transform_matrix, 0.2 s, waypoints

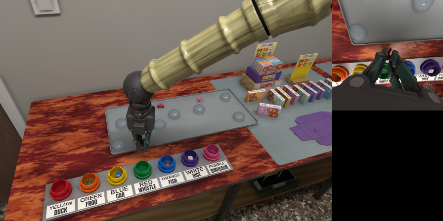R 710 32 76, 1 -1 -100, -41 -91 1, 12. Camera 238 147 647, 70 -29 -66, -35 -94 3
matrix: 0.913 -0.407 0.005 0.710 -0.407 -0.913 -0.008 0.032 0.008 0.006 -1.000 0.076; gripper: 0.012

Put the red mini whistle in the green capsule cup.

matrix: 0.948 -0.318 -0.003 0.662 -0.318 -0.948 -0.007 0.048 -0.001 0.008 -1.000 0.075; gripper: 0.000
